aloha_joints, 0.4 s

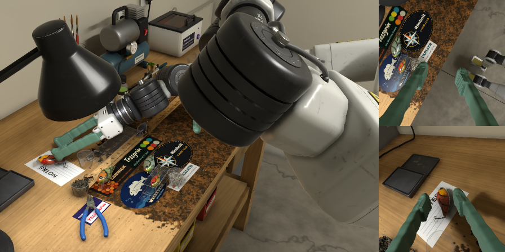R joints 107 -17 -70 38 -26 -26 -102, 832 248 47, 67 53 -52, 57 -82 -10, 40. L joints 161 41 -104 125 -61 24 -68, 489 147 177, 11 -34 -94, -94 -33 1, 50. Torso joints 359. Camera 244 898 671, 31 -78 -54, -90 -42 9
[2.814, 0.719, -1.812, 2.189, -1.064, 0.420, -1.180, 0.40, 1.864, -0.294, -1.223, 0.670, -0.450, -0.461, -1.787, 0.32, 0.359]

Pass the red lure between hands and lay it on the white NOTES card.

[2.813, 0.719, -1.812, 2.189, -1.064, 0.419, -1.180, 0.40, 1.940, -0.199, -1.102, 0.896, -0.777, -0.600, -1.732, 0.41, 0.360]
